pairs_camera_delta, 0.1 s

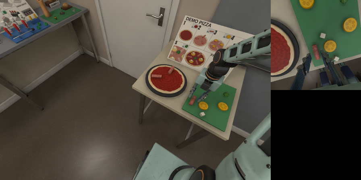R 341 36 700, -1 56 83, 80 50 -33, 38. Base. Camera 673, 0 -55 -83

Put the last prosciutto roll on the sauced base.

position x=-1 y=+1 z=+3 rotation rx=-0.1 ry=+0.0 rz=+0.0
